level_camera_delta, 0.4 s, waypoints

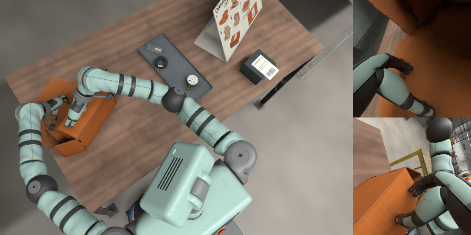R -255 1009 355, -26 96 10, -45 -3 -89, 48, tips 12 9 104, 18 70 105, 4 69 106. L -357 1166 441, 1 100 2, -44 2 -90, 78, tips 13 6 104, 18 -84 105, 4 -85 105. Base. Camera 1179, 11 93 34, 99 -12 0

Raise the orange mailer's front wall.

R509502496506527497501t501500500i500501500m500500500 L500497500498500500497t500496501m499498501 B500500500
